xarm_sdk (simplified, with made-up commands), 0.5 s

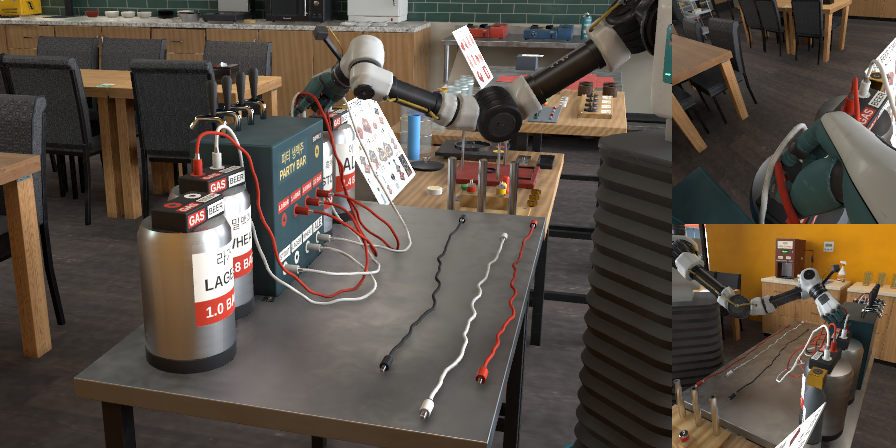R 591 -598 300, 62 -26 -74, -37 -93 2, 0, tips 18 38 123, 20 50 125, 6 45 63, -10 42 56, -22 41 51. Base. Camera 1385 1122 630, -44 -85 -30, -89 46 0
arm.set_servo_cartesian([591.0, -598.1, 299.8, 178.8, -42.3, -21.1])
arm.set_gripper_position(0)
arm.move_thumb(17.9, 38.0, 123.3)
arm.move_index(19.8, 50.1, 125.3)
arm.move_middle(6.1, 44.6, 62.6)
arm.move_ring(-10.4, 42.0, 56.0)
arm.move_little(-21.8, 41.2, 51.0)
base.move(0.0, 0.0, 0.0)

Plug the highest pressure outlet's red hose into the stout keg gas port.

arm.set_servo_cartesian([591.4, -598.7, 300.7, 178.9, -41.0, -21.3])
arm.move_thumb(15.9, 37.1, 123.3)
arm.move_index(17.5, 51.9, 124.2)
arm.move_middle(6.1, 43.6, 68.6)
arm.move_ring(-10.4, 41.2, 61.9)
arm.move_little(-20.9, 39.4, 56.9)
